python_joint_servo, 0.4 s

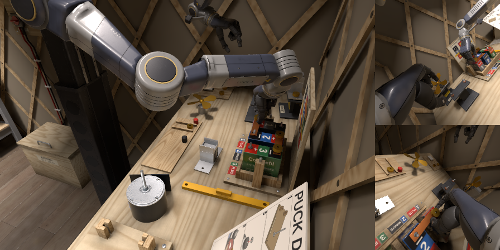R joints 1 63 -68 42 93 -73 -79, 520 67 133, 0 0 -100, -32 95 0, 14, tips 15 26 124, 15 66 126, 6 43 74, -10 40 66, -22 39 59. L joints 20 99 131 116 -59 -116 -164, 364 346 260, 48 -21 -85, -78 35 -52, 31, tips 15 -15 125, 15 -78 125, 6 -43 74, -10 -41 66, -22 -39 59. Torso joints 710. Base. Camera 579 -625 574, -34 75 -57, 92 38 -5
right.servo_j([0.019, 1.094, -1.194, 0.738, 1.620, -1.276, -1.372])
right.gripper.move(0.014)
right.move_thumb(0.015, 0.026, 0.124)
right.move_index(0.015, 0.066, 0.126)
right.move_middle(0.006, 0.043, 0.074)
right.move_ring(-0.010, 0.040, 0.066)
right.move_little(-0.022, 0.039, 0.059)
left.servo_j([0.354, 1.725, 2.282, 2.023, -1.032, -2.019, -2.861])
left.gripper.move(0.031)
left.move_thumb(0.015, -0.015, 0.125)
left.move_index(0.015, -0.078, 0.125)
left.move_middle(0.006, -0.043, 0.074)
left.move_ring(-0.010, -0.041, 0.066)
left.move_little(-0.022, -0.039, 0.059)
torso.move(0.710)
base.move(0.000, 0.000, 0.000)

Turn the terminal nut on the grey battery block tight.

right.servo_j([0.074, 1.077, -1.235, 0.826, 1.600, -1.199, -1.232])
right.gripper.move(0.000)
right.move_thumb(0.015, 0.032, 0.123)
right.move_index(0.016, 0.058, 0.124)
right.move_little(-0.021, 0.039, 0.059)
left.servo_j([0.353, 1.726, 2.282, 2.025, -1.032, -2.019, -2.862])
left.gripper.move(0.030)
left.move_middle(0.006, -0.044, 0.074)
left.move_ring(-0.010, -0.041, 0.065)
left.move_little(-0.021, -0.039, 0.059)
